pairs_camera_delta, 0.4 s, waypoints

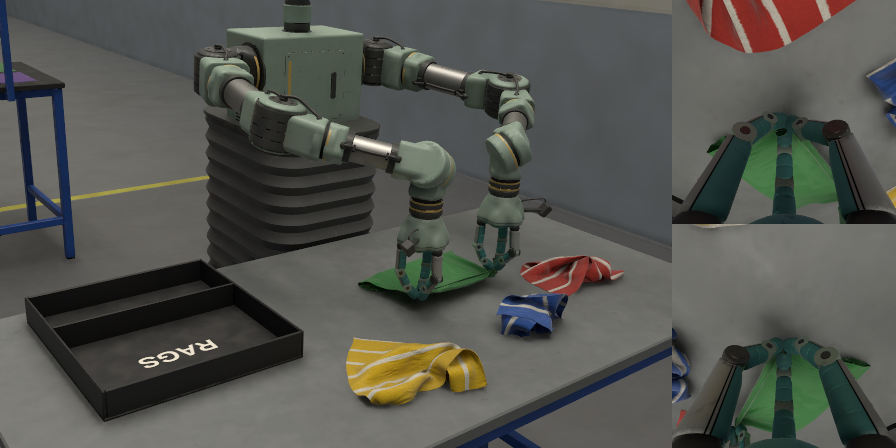R 154 123 1461, -4 94 34, -59 -30 75, 0, tips 0 -9 147, 6 4 147, -7 4 148. L 323 80 1604, -4 94 34, 59 30 -75, 0, tips 0 8 144, 6 1 146, -9 -4 147. Base. Camera 655, 4 -94 -34

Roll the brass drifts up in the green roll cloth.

R: position x=-1 y=+11 z=+5 rotation rx=+0.3 ry=+0.1 rz=-0.4 grip=+33 thumb thumb_x=+0 thumb_y=+26 thumb_z=-18 index index_x=-32 index_y=-18 index_z=-29 middle middle_x=+33 middle_y=-19 middle_z=-29 | L: position x=-1 y=+11 z=+4 rotation rx=+0.2 ry=-0.1 rz=+0.1 grip=+30 thumb thumb_x=+0 thumb_y=-20 thumb_z=-13 index index_x=-31 index_y=+14 index_z=-27 middle middle_x=+32 middle_y=+18 middle_z=-28 | base forward=+0 left=+0 turn_left=+0.0
